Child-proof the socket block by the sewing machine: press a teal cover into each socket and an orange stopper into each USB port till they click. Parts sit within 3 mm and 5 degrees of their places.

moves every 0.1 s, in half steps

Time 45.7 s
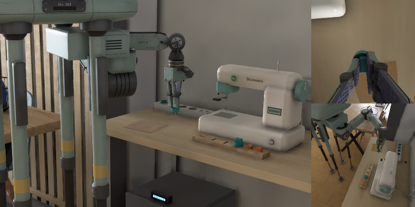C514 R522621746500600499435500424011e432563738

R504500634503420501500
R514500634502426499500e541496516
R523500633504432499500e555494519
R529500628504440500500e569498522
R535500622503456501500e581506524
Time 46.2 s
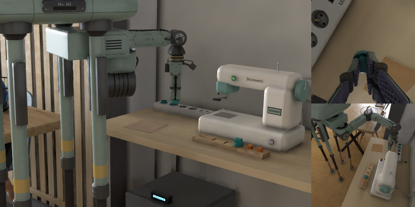C514 R524621781500600499496499400011e443563742

R537502610502474499500e582512521
R535508598e580516518
R532512582
R528518566
R524522549
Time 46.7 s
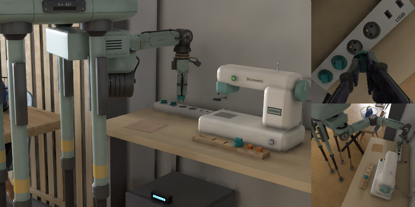C514 R532623805500600499509499400011e464567747

R515528526
R508524510
R504516500
hold
hold
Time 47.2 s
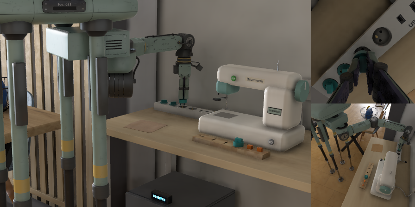C514 R534628809500600500508500400011e467570747

hold
R500510500
R503520501
R503524501500498500500
R500520500
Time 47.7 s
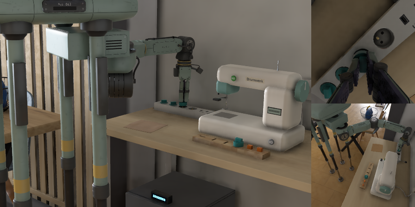C514 R534632809500600500509500400011e468572748

R500518500
R500516500
R500516500
R500516500
R500514500e500500500
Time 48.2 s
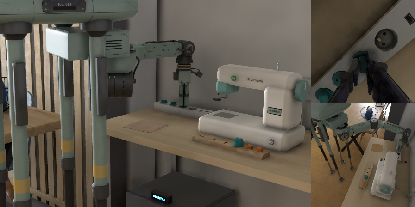C514 R534636809500600500509500400011e467574748

R500512500
hold
hold
R500514500
R500520500
R500528500
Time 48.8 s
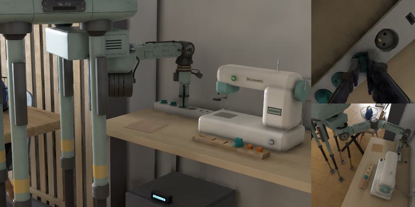C514 R534637809500600500509500400011e467574748

R500532500
R500526500
R500518500
R500508500
R500498500
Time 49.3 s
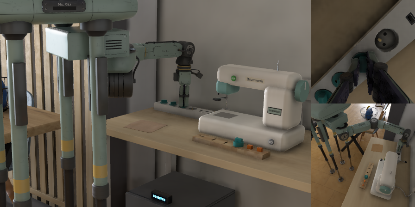C514 R534637809500600500509500400011e468574748

hold
R500496500
hold
hold
R500496500500500500510
R500496500500500500507
